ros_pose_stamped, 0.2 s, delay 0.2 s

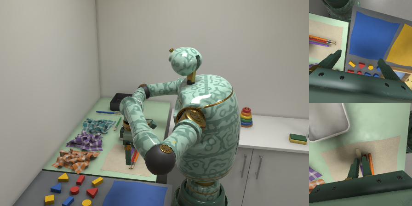R 392 -28 35, 0 0 -100, -100 0 0, 12. L 329 296 203, 0 0 -100, -1 100 0, 110. Base. Camera 110 1235 857, 13 -91 -40, -99 -15 3
right_pose: {position: {x: 0.3916, y: -0.0276, z: 0.0352}, orientation: {x: 0.708, y: -0.706, z: -0.001, w: 0.002}}
right_gripper: {position: 0.0120}
left_pose: {position: {x: 0.3292, y: 0.2964, z: 0.2029}, orientation: {x: 0.004, y: -1.000, z: 0.000, w: 0.000}}
left_gripper: {position: 0.1100}
base: {forward: 0.0000, left: 0.0000, turn_left: 0.000}

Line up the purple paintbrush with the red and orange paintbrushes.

right_pose: {position: {x: 0.3910, y: -0.0009, z: 0.0308}, orientation: {x: 0.709, y: -0.706, z: -0.002, w: 0.000}}
right_gripper: {position: 0.0090}
left_pose: {position: {x: 0.3290, y: 0.2962, z: 0.2030}, orientation: {x: 0.004, y: -1.000, z: 0.000, w: 0.000}}
base: {forward: 0.0001, left: -0.0001, turn_left: 0.000}
